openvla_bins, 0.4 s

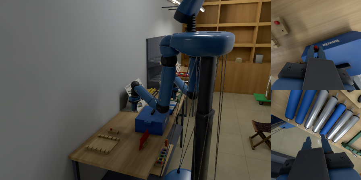R 399 81 2089, 2 95 31, -33 -29 90, 36. L -9 169 1750, -4 94 35, 77 -19 61, 16. Base. Camera 1700, -2 -95 -30

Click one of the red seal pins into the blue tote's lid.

128 128 128 128 128 128 98 186 113 170 130 129 126 1 128 128 128
